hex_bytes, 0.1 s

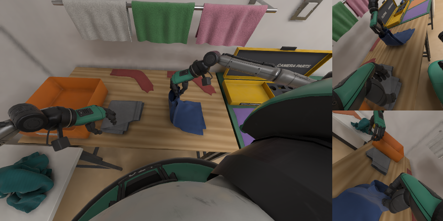R 62 426 383, -4 100 0, -99 -4 13, 1, tips 14 31 124, 20 47 124, 4 47 126, -13 47 122, -28 49 109. L -244 433 196, 0 100 0, -69 0 -72, 47, tips 15 -16 125, 21 -78 126, 4 -78 125, -12 -79 122, -27 -81 109. Base. Head -22 54. Camera 573, 1 84 55, 100 -2 0

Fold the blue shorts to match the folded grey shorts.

7F57887F47DC804804FF580080080080080080080080080080080080080080080080080080080080080082F800800800800800800800800800800800800800800800800800800800800
